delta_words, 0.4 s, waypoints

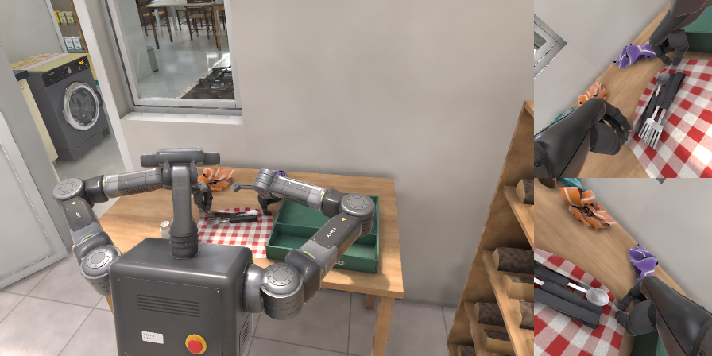R -56 830 1087, 0 100 0, 3 0 100, 0, tips 16 40 123, 17 54 124, 7 45 63, -10 43 56, -22 41 51. L -277 791 1072, 0 100 0, -45 0 -89, 0, tips 15 -47 121, 22 -58 125, 4 -56 124, -12 -52 122, -28 -55 110. Base. Camera 1605, -3 53 85, 100 6 0

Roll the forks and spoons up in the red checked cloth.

R right 1 up 14 near 3t503523489i504477488m500500500r500500500l500500500 L right 0 open 1t503484492i498515494m501504498r500500500l500500500 B500500500
